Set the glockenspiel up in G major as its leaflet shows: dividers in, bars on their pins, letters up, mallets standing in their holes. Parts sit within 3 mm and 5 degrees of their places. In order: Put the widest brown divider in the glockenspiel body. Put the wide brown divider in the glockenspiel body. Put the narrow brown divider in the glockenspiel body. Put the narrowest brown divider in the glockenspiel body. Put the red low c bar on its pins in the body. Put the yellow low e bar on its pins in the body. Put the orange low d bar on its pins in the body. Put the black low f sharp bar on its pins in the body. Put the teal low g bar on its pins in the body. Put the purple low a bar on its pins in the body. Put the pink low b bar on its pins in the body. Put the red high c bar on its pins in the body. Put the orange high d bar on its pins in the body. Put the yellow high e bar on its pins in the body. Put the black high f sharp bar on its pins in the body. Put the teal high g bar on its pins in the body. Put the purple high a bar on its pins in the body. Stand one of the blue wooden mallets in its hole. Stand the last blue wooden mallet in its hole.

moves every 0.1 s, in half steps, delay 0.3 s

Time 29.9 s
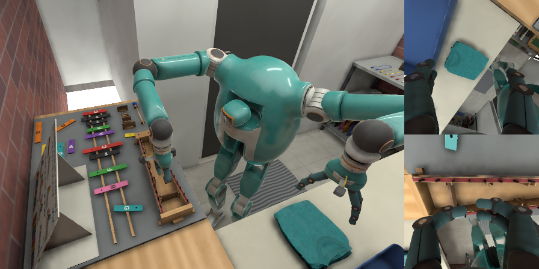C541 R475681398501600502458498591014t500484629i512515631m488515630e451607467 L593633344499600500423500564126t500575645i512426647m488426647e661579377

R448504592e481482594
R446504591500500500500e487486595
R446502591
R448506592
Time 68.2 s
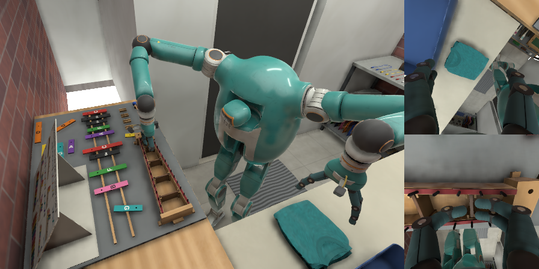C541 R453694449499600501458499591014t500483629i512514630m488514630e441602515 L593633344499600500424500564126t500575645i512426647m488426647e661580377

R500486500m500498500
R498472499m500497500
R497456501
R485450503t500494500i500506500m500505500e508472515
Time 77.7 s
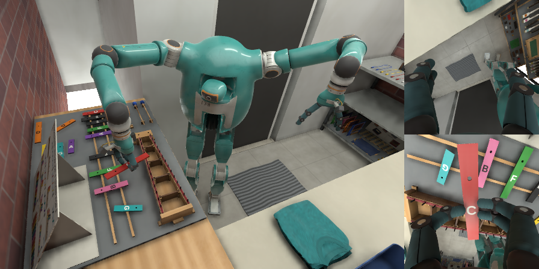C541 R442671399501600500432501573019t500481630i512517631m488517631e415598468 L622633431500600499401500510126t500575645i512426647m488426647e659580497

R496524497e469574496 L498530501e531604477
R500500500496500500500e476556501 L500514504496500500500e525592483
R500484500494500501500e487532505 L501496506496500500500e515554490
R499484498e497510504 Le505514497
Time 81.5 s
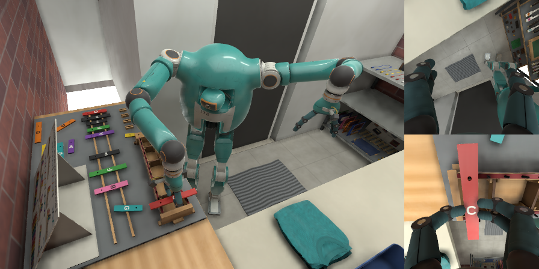C541 R487686375500600500458500591019t500481630i512517631m488517631e449626439 L622641431500600499400500510126t500575645i512426647m488426647e665601491

R500516500
R500514500t500507496i500494497m500495498
Rt500503499i500498499m500498500
Rt500499500i500501500m500501500
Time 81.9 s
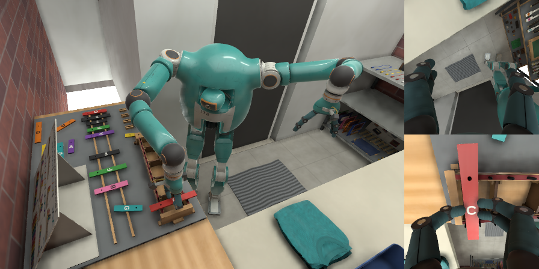C541 R487689375500600500458500591019t500481630i512517631m488517631e449627439 L622641431500600499400500510126t500575645i512426647m488426647e665601491

Rt500498500i500502500m500502500
Rt500496500i500504500m500504500
Ri500504500m500504500
hold
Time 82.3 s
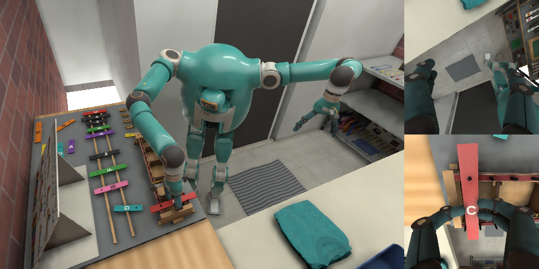C541 R487691375500600500458500591019t500481630i512517631m488517631e449628439 L622641431500600499400500510126t500575645i512426647m488426647e665601491

hold
hold
R500492500t500500499m500500499
R500478500
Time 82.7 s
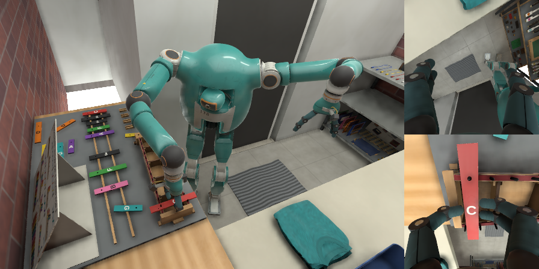C541 R487691375500600500458500591027t500477630i512521631m488521631e449628439 L622641431500600499400500510126t500575645i512426647m488426647e665601491

R500460500500496500500
R497450504501490502500
R487458514501486502500
R472474528503484501500
R452488543502482499500
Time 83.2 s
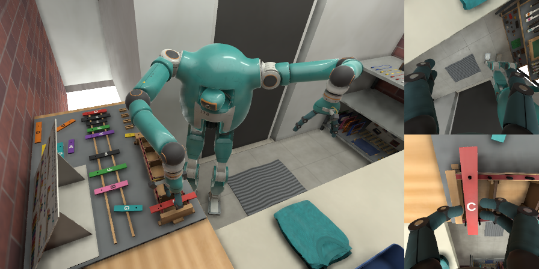C541 R487687375500600500457500590027t500477629i512521631m488521630e449626439 L622641431500600499400500510126t500575645i512426647m488426647e665601491

R439498556500480500500
R428502566501478502500
R424502571503476501500
R425502572503476501500
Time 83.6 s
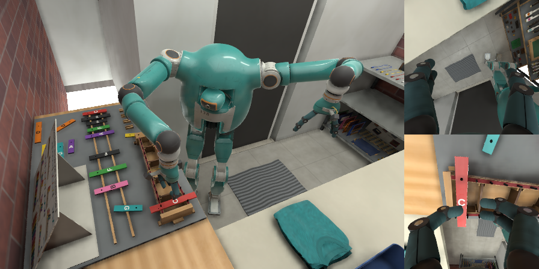C541 R481680380500600500446499584027t500477629i512521631m488521630e439623442 L622641431500600499400500510126t500575645i512426647m488426647e665601491

R425502572504476503500
R422502572504476503500
R422502572503476501500
R424502571503476501500
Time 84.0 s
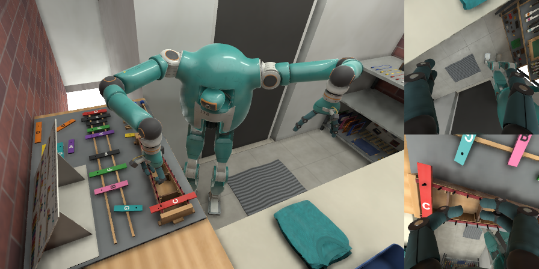C541 R465680395499600501432499574027t500477629i512521631m488521630e419622454 L622641431500600499400500510126t500575645i512426647m488426647e665601491

R424502571502476504500
R425502572502476504500
R425502572503476501500
R422502572503476501500
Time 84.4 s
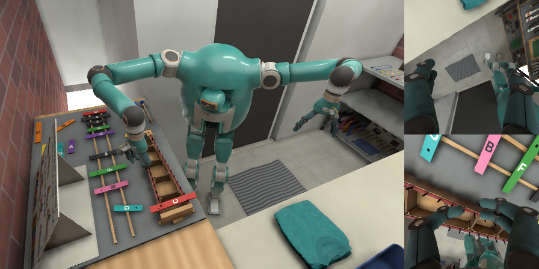C541 R448681411498600502420497560027t500477629i512521631m488521630e404619470 L622641431500600499400500510126t500575645i512426647m488426647e665601491

R424502571502476504500
R425502572502476504500
R425502572503476501500
R424502571501476502500
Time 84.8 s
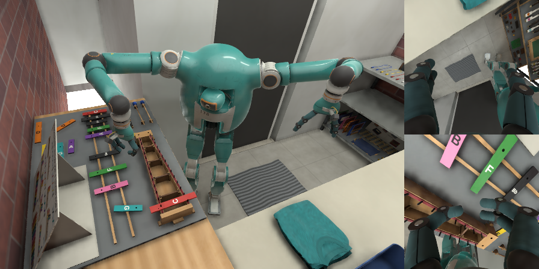C541 R431681427496600502410495544027t500477629i512521631m488521630e395613490 L622641431500600499400500510126t500575645i512426647m488426647e665601491

R424502571501476502500
R425502572501474502500
R424502571501474502500
R418504564502474504500e519462562
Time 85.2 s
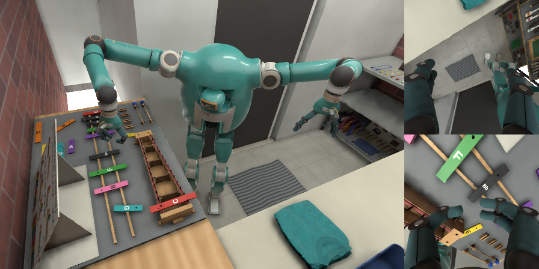C541 R414681443494600501404494527027t500477629i512521631m488521630e392603510 L622641431500600499400500510126t500575645i512426647m488426647e665601491

R413506554502474504500
R406510535501472502500
R402516515501470502500
R401518488499470503500
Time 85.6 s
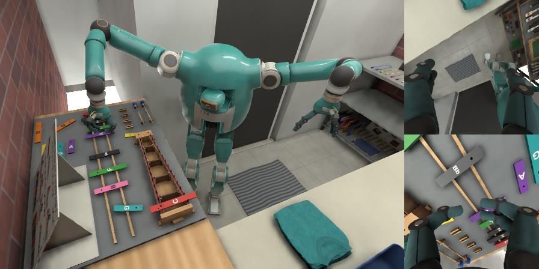C541 R397682459492600500401492508027t500477629i512521631m488521630e396592526 L622641431500600499400500510126t500575645i512426647m488426647e665601491

R405522468499470503500
R409524455499472503500
R414526446499474503500
R416526442500476504500
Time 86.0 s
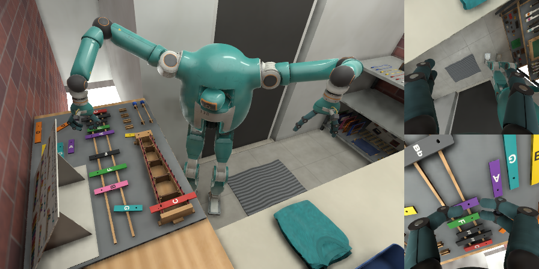C541 R375685462491600498401491486027t500477629i512521631m488521630e396592528 L622641431500600499400500510126t500575645i512426647m488426647e665600491

R419528443498478505500
R429532449497484504500
R442534458
R458530470
